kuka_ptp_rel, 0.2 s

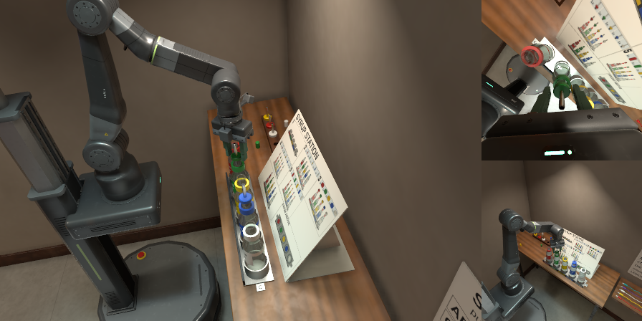R joints 9 23 96 0 62 -58, 460 -126 210, 0 0 -100, 76 -65 0, 44. Torso joints 501. Base. Camera 425 -963 892, 4 76 -65, 98 -15 -11

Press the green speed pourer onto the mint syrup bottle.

GRIP(51.3)
